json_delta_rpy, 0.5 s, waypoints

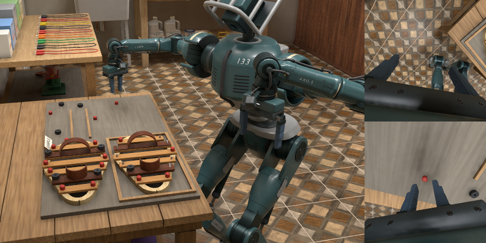R 155 -654 92, 1 0 -100, 100 1 1, 32. L 380 342 274, 0 0 -100, 0 -100 0, 110. Base. Camera 1371 1055 855, -63 -66 -41, -72 69 0

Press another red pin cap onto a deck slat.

{"right": {"position": {"x": -2.6, "y": -8.8, "z": -22.5}, "rotation": {"roll": -0.5, "pitch": 0.4, "yaw": -1.5}}, "left": {"position": {"x": 0.0, "y": 0.0, "z": -0.1}}, "base": {"forward": 0.0, "left": -0.1, "turn_left": 0.0}}
